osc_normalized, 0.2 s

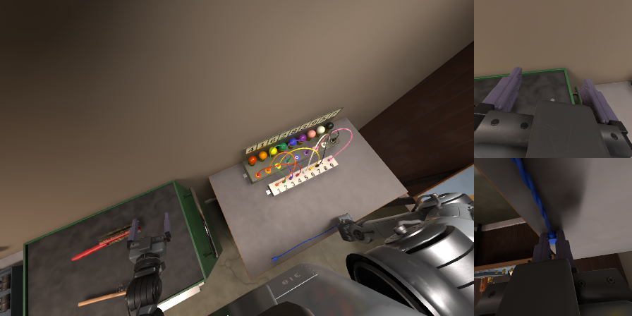R -24 -580 21, -2 -61 -79, 100 -4 0, 13. L 351 247 350, 91 -12 -40, -21 -96 -18, 94. Base. Head -25 68. Camera 211 -23 989, 33 -15 -93, -42 -91 0

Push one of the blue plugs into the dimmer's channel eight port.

[0.026, -0.014, 0.080, 0.116, -0.016, -0.129, 1.00, 0.000, 0.000, 0.000, 0.000, 0.000, 0.000, -1.00, 0.000, 0.000, 0.000, 0.000, 0.000]
